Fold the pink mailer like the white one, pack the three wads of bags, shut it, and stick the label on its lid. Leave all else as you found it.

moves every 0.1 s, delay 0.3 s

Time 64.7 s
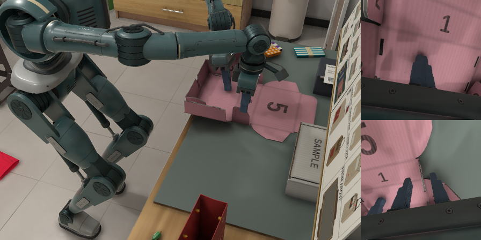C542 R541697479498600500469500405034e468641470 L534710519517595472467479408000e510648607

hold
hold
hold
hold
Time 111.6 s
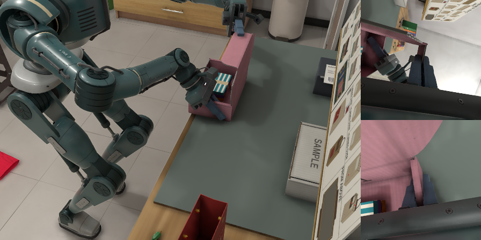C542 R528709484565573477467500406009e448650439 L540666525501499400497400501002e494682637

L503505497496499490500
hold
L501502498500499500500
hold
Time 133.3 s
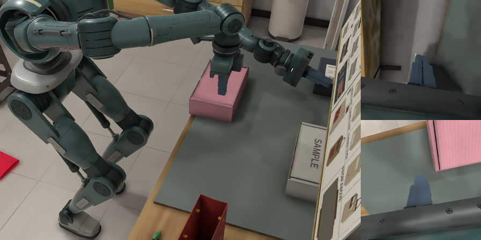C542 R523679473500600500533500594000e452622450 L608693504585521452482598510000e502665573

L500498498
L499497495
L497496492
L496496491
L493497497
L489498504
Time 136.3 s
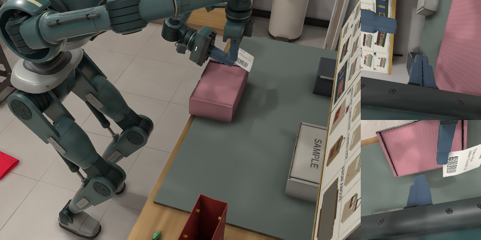C542 R533673507500600500533500594000e465621475 L532683514585524453479597512000e509662611

hold
hold
R500500500
R500502500 L501501500
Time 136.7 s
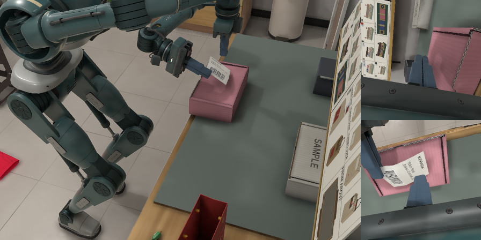C542 R528679521501600500533500594000e466621478 L518684503585524453479597512000e507665594

R501513499 L501508498500501500500
R502525496 L501517496500502500500
R502533496 L501522495
R502533496 L500522495500501500500
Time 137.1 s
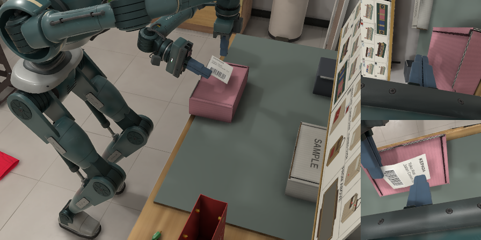C542 R528680521501600500533500594000e466621478 L518684503585524453479597512000e507665595

R501527497 L499515497500501500500
R501520499
R500514500
R500510500
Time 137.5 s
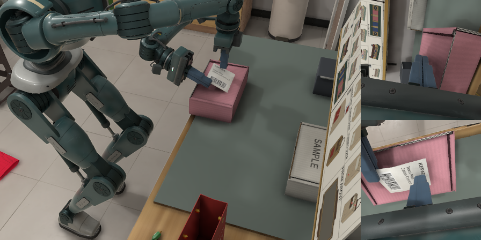C542 R529692519500600500533500594000e468627477 L518692501584524451479597512000e506670594

R500507500
R500509500500501501500 L500500499
hold
hold
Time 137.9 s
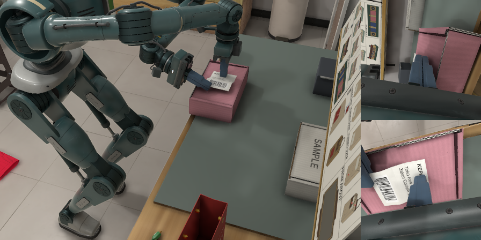C542 R530698519501600500533500594000e469630477 L518694501584524451479597512000e506670594

L500499499500501500514
L500497499
L499496501
L495496503
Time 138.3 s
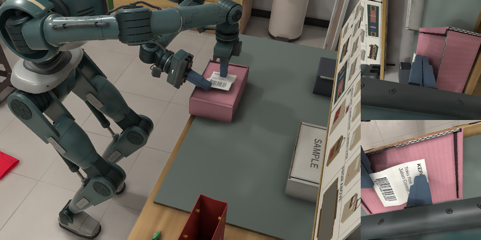C542 R530698519501600500534500594000e469630477 L518694501584524451479597512000e506670594

L484496510e500500500
R499508500 L473495518500499501526e500501500
R499501498e499496500 L474489522e502498504
R498494495 L480481524500500500500
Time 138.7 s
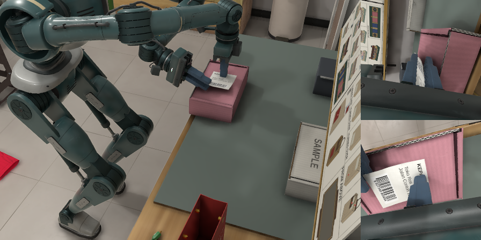C542 R530698519501600500534500594000e469630477 L517692501583524450480597512014e506670595

R494492485 L483476524
R492494478 L482475524
R493504481 L483476524
R497510491 L485478522
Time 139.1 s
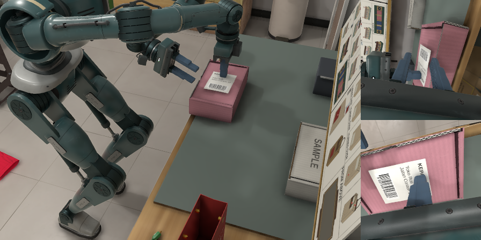C542 R529697518500600500534500594000e468629477 L507687510583525450479597512040e507669597

R499511498 L490486514
R500508499 L497495505
R500509500
hold
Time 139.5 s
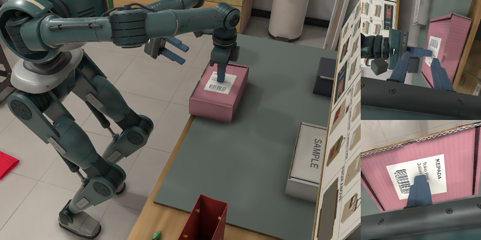C542 R527698511500600500534500594000e466628470 L499677520583525450479597513040e508666599

hold
R500508499
R499501498
R498494495
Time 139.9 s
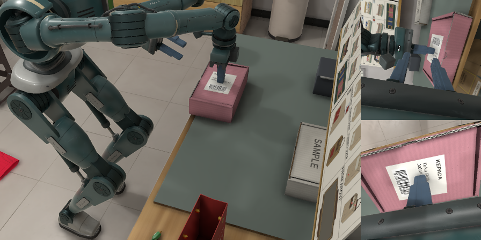C542 R527698511501600500534500594000e466628470 L498676521583524450479597512040e508666599

R495492485
R492494478
R493504481
R497510491
R499511498
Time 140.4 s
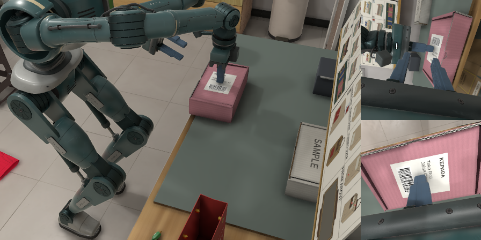C542 R526696509500600500534500594000e465627468 L498676521583524450479597512040e508666599

R500508500
R500509500
hold
hold
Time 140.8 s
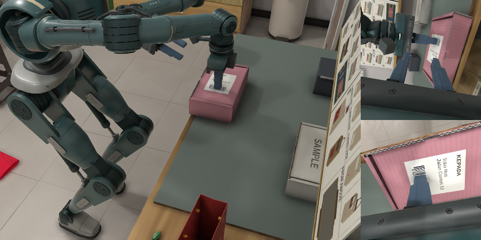C542 R524698504500600500534500594000e463627463 L498676521583524450479597512040e508666599

R500505499500500501540
R499488498
R498468493
R494457481
R489463468
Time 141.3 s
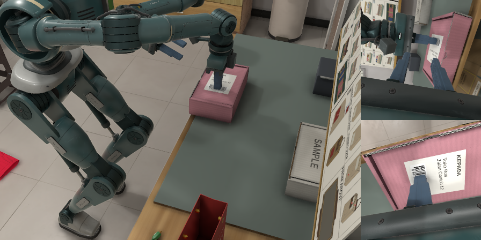C542 R524698504501600500534500594000e463627463 L498676521583524450479597512040e508666599

R486472459
R485476457
R484477456
R485478458
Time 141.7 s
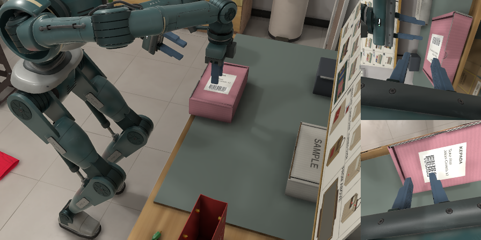C542 R521684496500600500534500594036e457621457 L498676521583524450479597512040e508666599

R491486473
hold
hold
hold
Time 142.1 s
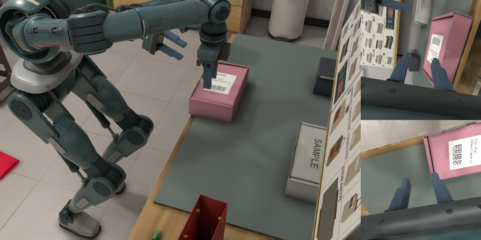C542 R515674478500600500534500594040e447617446 L498676521583524450479597512040e508666599

hold
hold
hold
L499500499
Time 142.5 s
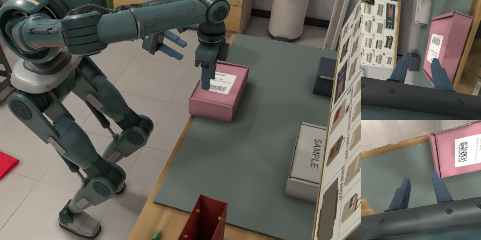C542 R514672475500600500534500594040e445617445 L498676521583524450479597512040e508666599

hold
hold
hold
hold
hold
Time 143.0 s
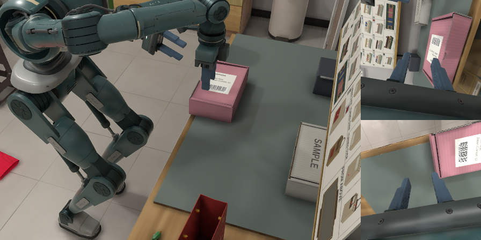C542 R514673475500600500534500594040e446617445 L498676521583524450479597512040e508666599

hold
hold
hold
hold
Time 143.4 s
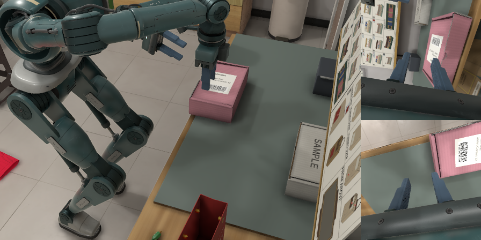C542 R514673475500600500534500594040e446617445 L498676521583524450479597512040e508666599

hold
hold
hold
hold
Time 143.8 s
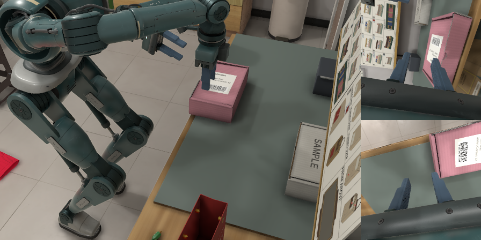C542 R514673475500600500534500594040e446617445 L498676521583524450479597512040e508666599

done
